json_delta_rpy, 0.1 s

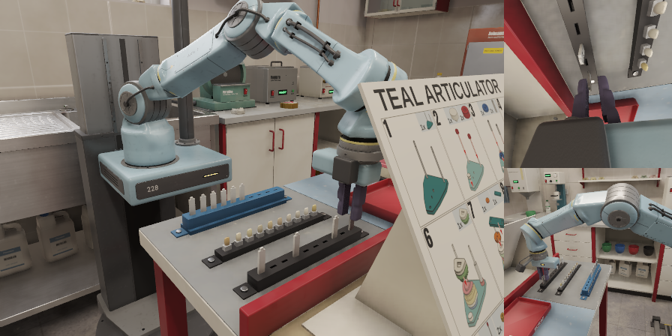R 717 77 52, -1 0 -100, -100 1 1, 14. Base. Camera 997 -347 283, -75 58 -32, 61 79 1

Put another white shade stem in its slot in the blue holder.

{"arm": {"position": {"x": 0.3, "y": 0.1, "z": -1.5}}}
